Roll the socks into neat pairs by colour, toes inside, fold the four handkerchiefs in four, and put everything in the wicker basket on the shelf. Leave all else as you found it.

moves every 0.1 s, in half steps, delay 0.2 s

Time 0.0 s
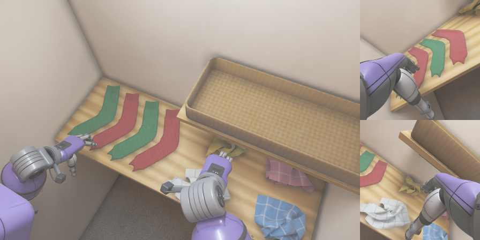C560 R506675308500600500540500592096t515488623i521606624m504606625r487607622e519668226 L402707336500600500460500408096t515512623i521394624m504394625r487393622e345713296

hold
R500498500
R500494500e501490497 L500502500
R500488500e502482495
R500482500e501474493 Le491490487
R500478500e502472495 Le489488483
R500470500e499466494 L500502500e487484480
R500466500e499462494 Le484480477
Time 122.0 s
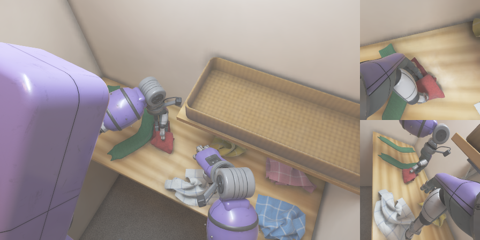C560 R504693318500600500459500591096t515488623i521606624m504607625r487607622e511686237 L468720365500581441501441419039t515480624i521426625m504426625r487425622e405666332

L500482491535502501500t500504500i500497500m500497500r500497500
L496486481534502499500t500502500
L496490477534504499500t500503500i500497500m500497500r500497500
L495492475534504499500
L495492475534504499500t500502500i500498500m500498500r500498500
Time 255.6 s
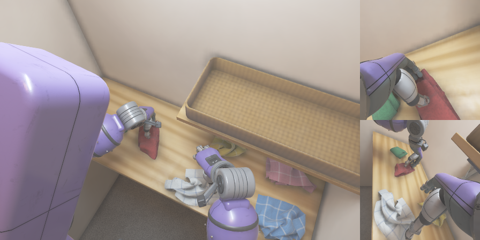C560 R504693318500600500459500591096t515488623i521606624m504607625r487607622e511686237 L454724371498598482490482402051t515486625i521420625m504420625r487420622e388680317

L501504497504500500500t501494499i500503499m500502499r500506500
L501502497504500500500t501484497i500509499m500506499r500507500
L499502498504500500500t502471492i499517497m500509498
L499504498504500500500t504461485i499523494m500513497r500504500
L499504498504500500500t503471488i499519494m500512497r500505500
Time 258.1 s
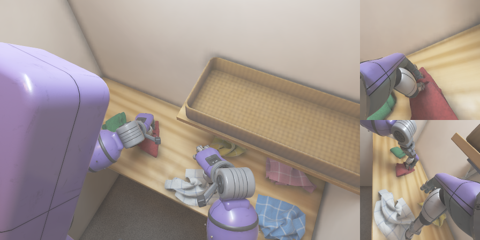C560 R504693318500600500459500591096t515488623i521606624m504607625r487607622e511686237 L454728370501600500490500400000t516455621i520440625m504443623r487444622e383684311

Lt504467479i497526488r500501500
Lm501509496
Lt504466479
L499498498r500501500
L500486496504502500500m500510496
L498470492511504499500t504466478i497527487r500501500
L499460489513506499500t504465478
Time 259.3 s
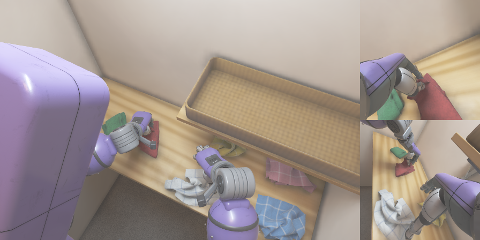C560 R504693318500600500459500591096t515488623i521606624m504607625r487607622e511686237 L454716367503599513484513402000t517454622i521440626m503445624r487448622e378683309

L503444510511508499500m501510495e493488520
L503444510508506498500e495488516
L503446510508506498500e496488518
L506444510510508497500
L505448509511508499500
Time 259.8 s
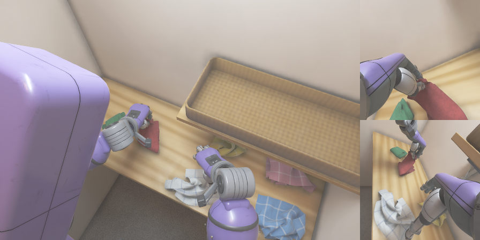C560 R504693318500600500459500591096t515488623i521606624m504607625r487607622e511686237 L454703369506598521478522405000t517454622i521440626m504445624r487448622e376680314

L504446511511508499500
L507452517508506498500
L513454523508506498500
L515456526510504497500
L515458526510504497500
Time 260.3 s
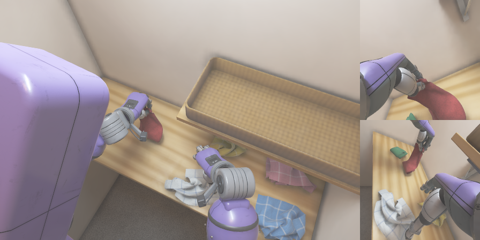C560 R504693318500600500459500591096t515488623i521606624m504607625r487607622e511686237 L456691373508596528473529408000t517454622i521440626m503446624r487448622e376678317

L514458524510504497500
L514458524510506497500
L514460524510506497500
L513460527510504497500e507482524
L515470526507504496500
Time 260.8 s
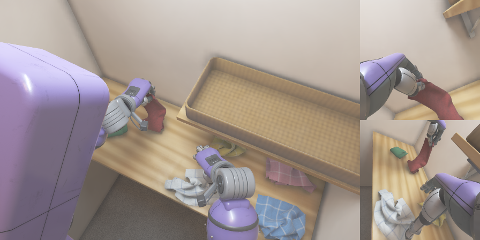C560 R504693318500600500459500591096t515488623i521606624m504607625r487607622e511686237 L460680379512593535470537412000t517454622i521440626m503446624r487448622e379676322

L513480527505504497500
L514486524503504498500
L514488524
L514488524503504498500
L513490523
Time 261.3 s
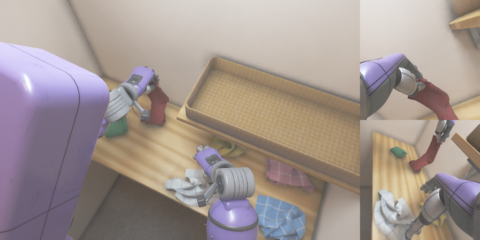C560 R504693318500600500459500591096t515488623i521606624m504607625r487607622e511686237 L463674386515591540468542415000t517454622i521440626m503446624r487448622e381672327

L506494515
hold
hold
hold
hold
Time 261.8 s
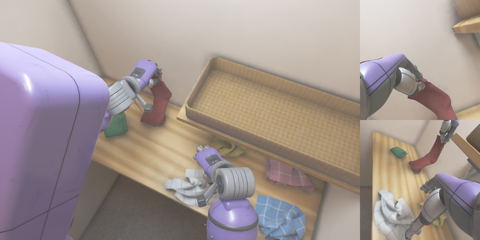C560 R504693318500600500459500591096t515488623i521606624m504607625r487607622e511686237 L466672390516590540467544416000t517454622i521440626m503446624r487448622e384671329

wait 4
L505490497502506499500
L509480495503514498500
L510474494503516498500
L510476494503516498500
L511476496503516498500
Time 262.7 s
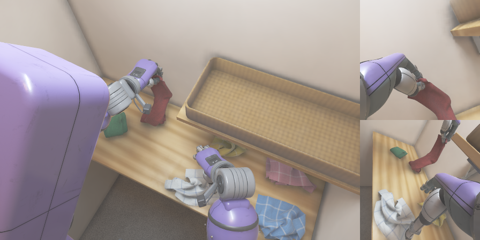C560 R504693318500600500459500591096t515488623i521606624m504607625r487607622e511686237 L467670390519589541464545418000t517454622i521440626m503446624r487448622e383670329

L513476495502518499500
L518484492502516499500
L525496488500516500500
L530502488500516500500
L532502487500516500500
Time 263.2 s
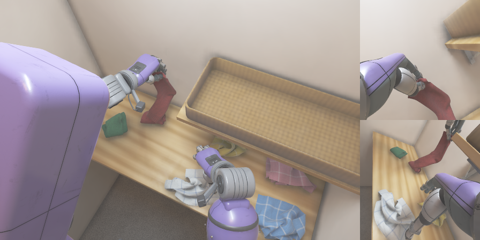C560 R504693318500600500459500591096t515488623i521606624m504607625r487607622e511686237 L470664388526588540453547425000t517454622i521440626m503446624r487448622e381667332

L530502488500514500500
L530502488500514500500
L530502488500514500500
L528502489500514500500
L518500492500510500500
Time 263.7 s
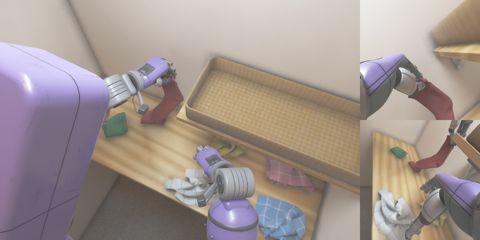C560 R504693318500600500459500591096t515488623i521606624m504607625r487607622e511686237 L478665385530588536444547432000t517454622i521440626m503446624r487448622e384666333

hold
hold
hold
hold
hold
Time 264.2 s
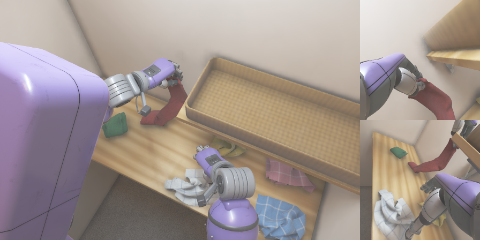C560 R504693318500600500459500591096t515488623i521606624m504607625r487607622e511686237 L482665383533588534439547436000t518454622i521440626m503446624r487448622e385666333

hold
hold
hold
hold
hold
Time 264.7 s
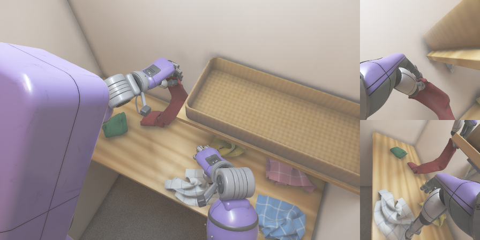C560 R504693318500600500459500591096t515488623i521606624m504607625r487607622e511686237 L482665383533588534439547436000t518454622i521440626m503446624r487448622e385666333

hold
hold
hold
hold
hold
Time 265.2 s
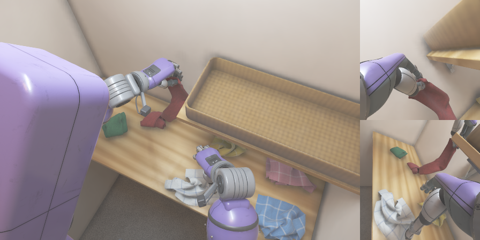C560 R504693318500600500459500591096t515488623i521606624m504607625r487607622e511686237 L482665383533588534439547436000t518454622i521440626m503446624r487448622e385666333

hold
hold
hold
hold
hold
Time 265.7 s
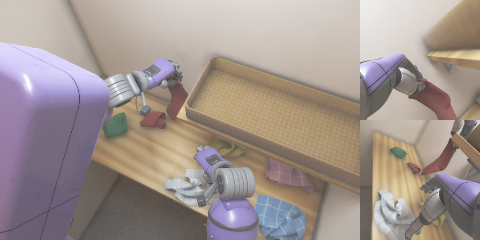C560 R504693318500600500459500591096t515488623i521606624m504607625r487607622e511686237 L482665383533588534439547436000t518454622i521440626m503446624r487448622e385666333

hold
hold
hold
hold
hold
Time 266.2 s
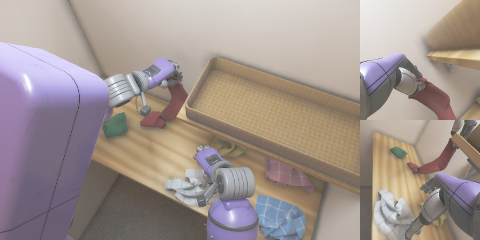C560 R504693318500600500459500591096t515488623i521606624m504607625r487607622e511686237 L482665383533588534439547436000t518454622i521440626m503446624r487448622e385666333

hold
hold
hold
hold
hold
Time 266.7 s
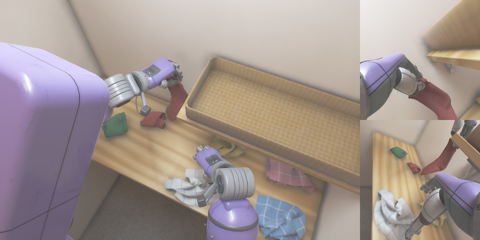C560 R504693318500600500459500591096t515488623i521606624m504607625r487607622e511686237 L482665383533588534439547436000t518454622i521440626m503446624r487448622e385666333

hold
hold
hold
hold
hold
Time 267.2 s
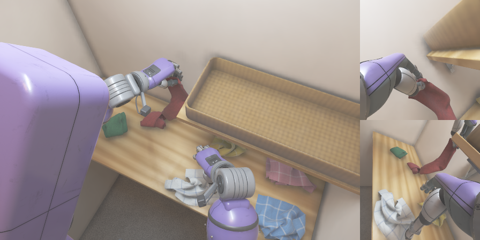C560 R504693318500600500459500591096t515488623i521606624m504607625r487607622e511686237 L482665383533588534439547436000t518454622i521440626m503446624r487448622e385666333

hold
hold
hold
hold
hold
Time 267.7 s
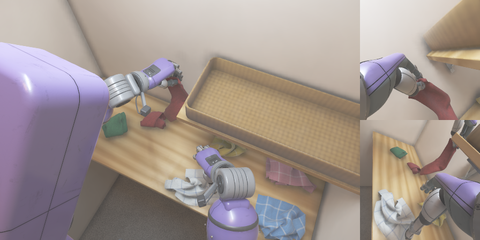C560 R504693318500600500459500591096t515488623i521606624m504607625r487607622e511686237 L482665383533588534439547436000t518454622i521440626m503446624r487448622e385666333

hold
hold
hold
hold
L507506501
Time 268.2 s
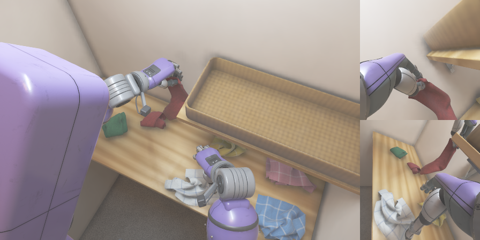C560 R504693318500600500459500591096t515488623i521606624m504607625r487607622e511686237 L482665383533588534439547436000t518454622i521440626m503446624r487448622e385666333

L513512502500502500500
L516516505500504500500
L516514505500504500500
L515514503500504500500
L514514501
L507516492498502501500e497500499
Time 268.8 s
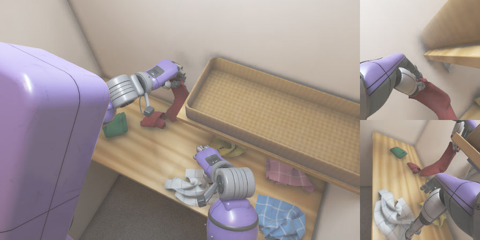C560 R504693318500600500459500591096t515488623i521606624m504607625r487607622e511686237 L485668384533588533438547437000t518454622i521440626m503446624r487448622e387667333

L497518483497504502500
L490518478498504504500
L491520475498502504500
L492520477498502504500
L492520477496502505500
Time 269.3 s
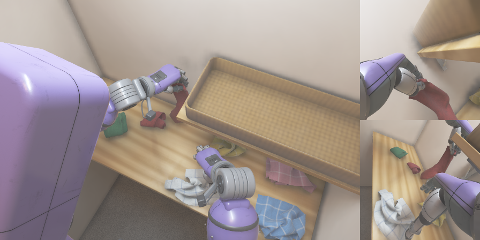C560 R504693318500600500459500591096t515488623i521606624m504607625r487607622e511686237 L486672381533589531435545438000t518454622i521440626m503446624r487448622e386667333

L492520477496504505500
L491520475
L488526475497502502500
L486530471495502503500
L486532471496504505500
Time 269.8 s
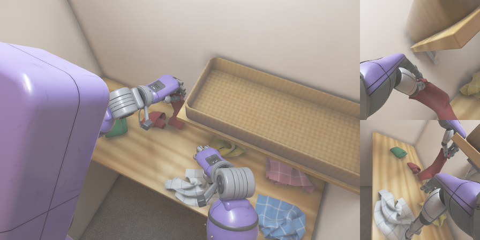C560 R504693318500600500459500591096t515488623i521606624m504607625r487607622e511686237 L483677375531591528433542439000t518454622i521440626m503446624r487448622e383669330

L486534471498504504500
L486532471498504504500
L486532471498502504500
L486532471498502504500
L484534472498502504500
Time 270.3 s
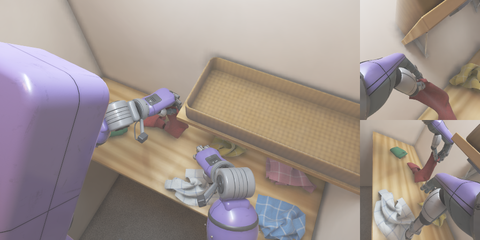C560 R504693318500600500459500591096t515488623i521606624m504607625r487607622e511686237 L479686367528593524430537439000t518454622i521440626m503446624r487448622e377673325

L484532472498504504500
L485534469
L486532471497502502500
L486532471495502503500
L486532471496504505500
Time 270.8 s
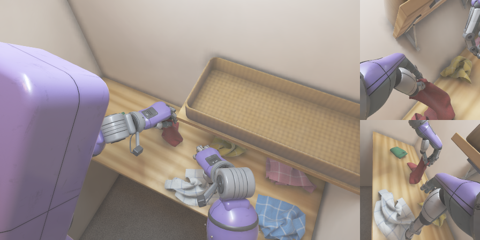C560 R504693318500600500459500591096t515488623i521606624m504607625r487607622e511686237 L476693360527594522428535440000t518454622i521440626m503446624r487448622e373675321

L487532473
L490522483499502503500
hold
hold
hold
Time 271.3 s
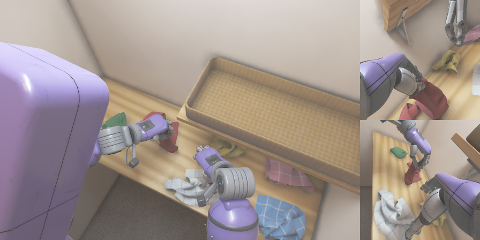C560 R504693318500600500459500591096t515488623i521606624m504607625r487607622e511686237 L472701353524595519426531441000t518454622i521440626m504446624r487448622e369676316

hold
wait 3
L486508487502504496500
L474516474505508493500e452492481
L465522467505510493500
L464522465505510493500
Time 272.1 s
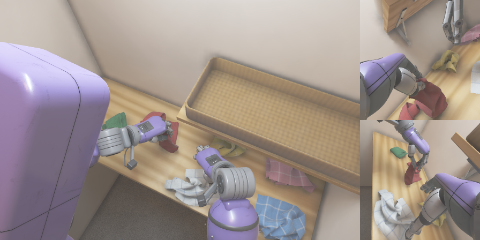C560 R504693318500600500459500591096t515488623i521606624m504607625r487607622e511686237 L470703351527594520425534443000t518454622i521440626m504446624r487448622e365676314

L464530465505508493500
L461540464505508493500
L460544463505508493500
L459548464507508492500
L461552467506506490500
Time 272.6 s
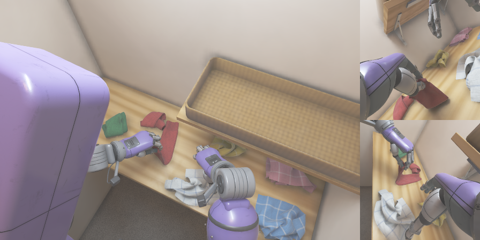C560 R504693318500600500459500591096t515488623i521606624m504607625r487607622e511686237 L462710343534591522423541450000t518454622i521440626m504446624r487448622e354674307

L462560466504506491500
L462562466504504491500
L463558468505504493500
L477538479
hold
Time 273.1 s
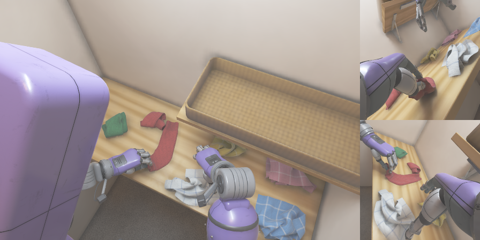C560 R504693318500600500459500591096t515488623i521606624m504607625r487607622e511686237 L451725333543587524425550457000t518454622i521440626m504446624r487448622e344674287

hold
hold
hold
L499500498t504466478
L497500499498500501500t502475486i499524490m501506497r500498500
L497502499498500504500t499496498i499510496m501498500r500494500
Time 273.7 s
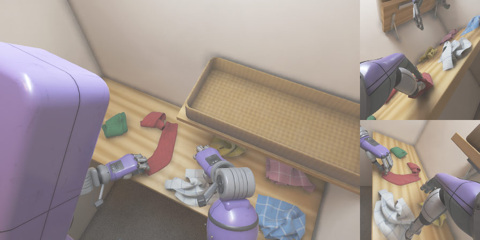C560 R504693318500600500459500591096t515488623i521606624m504607625r487607622e511686237 L450727332544586525425550457000t518454622i521440626m504446624r487448622e344675285

Lt498509502i501503499m500496502r500493500
L499502498499500503500t498518503i504497499m500489502r500491499
L498500501499500503500t497514503i503501500m500495502r500497500
Lt498514501i502494500m500492500r500493500
L498498501498500501500t499503500i501498500m500499500r500497500
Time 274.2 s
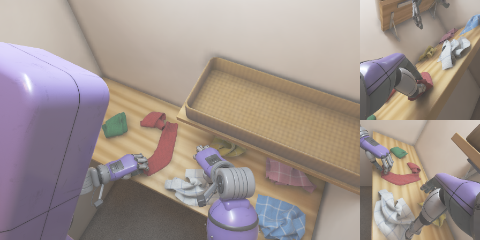C560 R504693318500600500459500591096t515488623i521606624m504607625r487607622e511686237 L450727332542588524424548457010t516465624i520440625m504439625r487440621e344674287

L500498500498500501500t500505500i499493500m500494500r500492500
L500496500499500503500t500499500i499498500m500499500r500498500
Lt500505500i499493500m500493500r500493500
L502492499t500501500i500499500m500499500r500499500
L504476502498498501500t500507500i500494500m500494500r500493500
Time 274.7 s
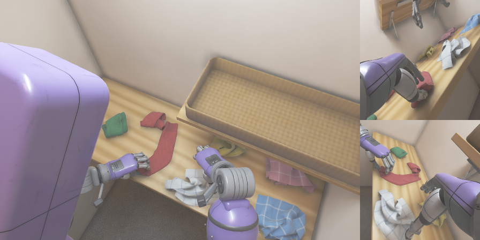C560 R504693318500600500459500591096t515488623i521606624m504607625r487607622e511686237 L449727332540589523423546456024t515473625i521434626m504434626r487433622e343673288

L506454506498494501500t500501500i500499500m500499500r500499500
L505444509500494500500t500507500i500493500m500494500r500494500
L507446508500494500500m500495500r500495500
L504466507500496500500i500495500
hold
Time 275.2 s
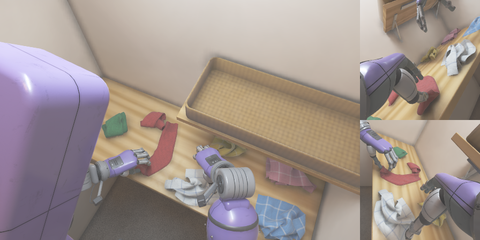C560 R504693318500600500459500591096t515488623i521606624m504607625r487607622e511686237 L450717333539589524424546454036t515479625i521427626m504428626r487427622e342671292

L500498500
hold
hold
Lt501504501i500496501m500504498r500501500
Lt500513501i498486501m501518487r501514494
Lt501522500i496477500m502530468r502533475
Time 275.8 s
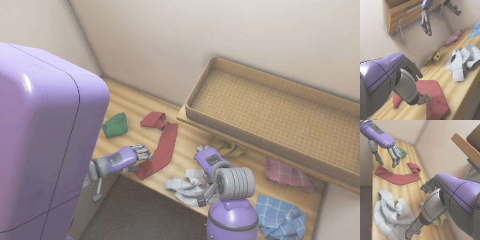C560 R504693318500600500459500591096t515488623i521606624m504607625r487607622e511686237 L451714334539589524425546452043t514482625i521424626m504424626r487423622e342671292

Lt500525498i495476498m502526458r503535456
Lt500519497i496484497m502514466r502520457
Lr501506471
Lm500502493r500499487
Lm500500495r500500493
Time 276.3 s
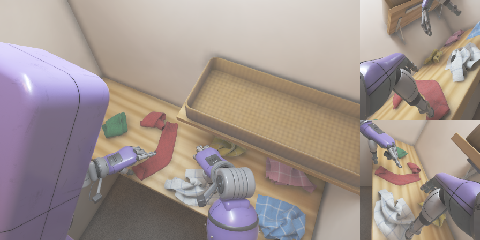C560 R504693318500600500459500591096t515488623i521606624m504607625r487607622e511686237 L451714334539589524425546452070t515511623i515395624m506456579r490460573e342671292

hold
hold
hold
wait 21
L501500511503496501500
L504502539505490504500
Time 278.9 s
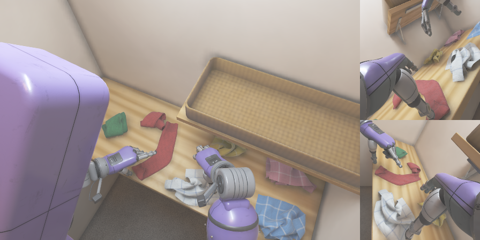C560 R504693318500600500459500591096t515488623i521606624m504607625r487607622e511686237 L451714334539589524425546452071t515512623i515395624m506456574r490460566e342671292

L505504578508482509500e537528509
L508502612508472514500e561544511
L508502631505466518500e585554512
L509500633496464518500e601554516
L512498622488468519500e617550521
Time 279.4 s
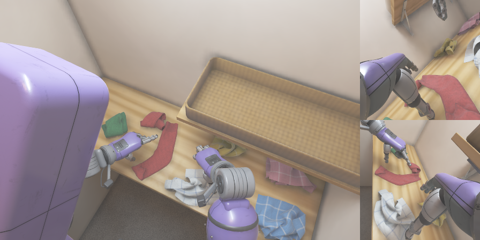C560 R504693318500600500459500591096t515488623i521606624m504607625r487607622e511686237 L452715355525590534431542441072t515512623i515395624m506456574r490460566e354679294

L522496600479474516500e628540524
L532498569475486512500e624528524
L541496539472496507500e610516520
L541496520474502503500e595508518
L534492508482504501500e567500513
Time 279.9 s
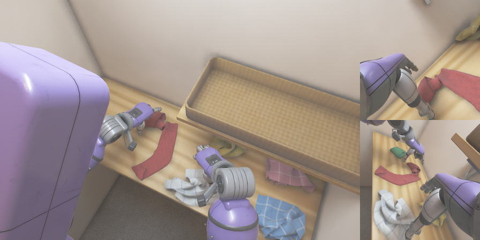C560 R504693318500600500459500591096t515488623i521606624m504607625r487607622e511686237 L456715377509597523438523425072t515512623i515395624m506456574r490460566e378687299

L520496503488502500500e536498507
L506498499
L502500499500500500500
hold
hold
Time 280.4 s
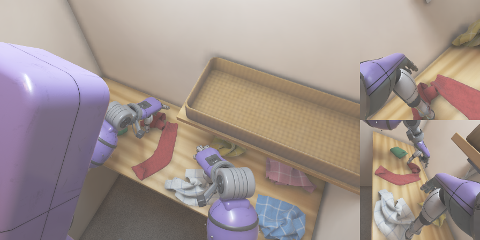C560 R504693318500600500459500591096t515488623i521606624m504607625r487607622e511686237 L462714377509599510437514424072t515512623i515395624m506456574r490460566e393688302

hold
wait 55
L500506500500496500500t500493502i500502501
L501512502498492501500t501491502i500507502e499500503
L502516503497490502500t501490501i500511501e497498506
L502516503498490501500t500492500i500512500e496496509
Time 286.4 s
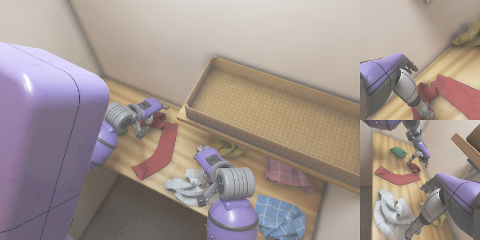C560 R504693318500600500459500591096t515488623i521606624m504607625r487607622e511686237 L462715378509599511438514423068t515509624i515396624m506456574r490460566e393688302

L504514502498490501500t500489500i500508499e500498504
L503516501498490501500t500488500i500509499e500498504
L502514503498490501500t500487500i500512500e501498506
L502514503498490501500t500488500i500513500e501498506
L501520502497492502500t500496500i500505500e499498507
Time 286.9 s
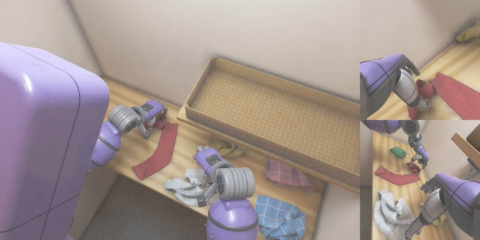C560 R504693318500600500459500591096t515488623i521606624m504607625r487607622e511686237 L463719378506599509445511417043t515493624i515413625m506456574r490460566e392688303

L501524502498494501500t501484498i501516498m500500497r500500498e497498506
L501522502498496501500t500499500i500503500m499500500r501500500
L501522502498496501500t500498500i500503500m500500501r500500501
L503520501t500498500i500503500m500500501r500500501e501498502
L500520500t501482496i502517496m500500498r500500498e494498506
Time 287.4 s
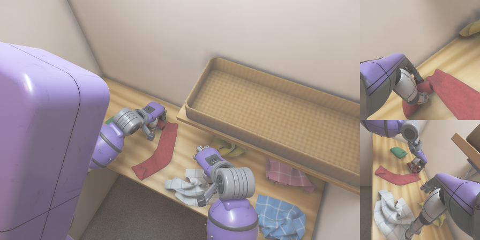C560 R504693318500600500459500591096t515488623i521606624m504607625r487607622e511687237 L463724379505600508450509414022t516479624i516429625m506456573r490460565e392687305

L498516501t500499500i500501500m501500500r500500499e493498504
L497516499i499494501m500500501r500500501
L500508500t499509502r500500501
Lr500500501
hold
